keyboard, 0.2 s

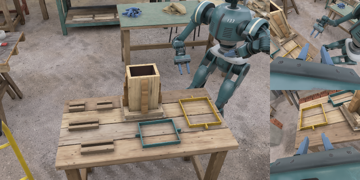R 340 930 1360, 15 57 -81, -99 3 -17, 42. L 520 667 1162, -53 58 62, 76 0 65, 40. Base. Camera 1063, -1 62 78, 100 1 0

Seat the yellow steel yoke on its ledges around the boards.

R> d16 f32 s31 k1 e2 j1
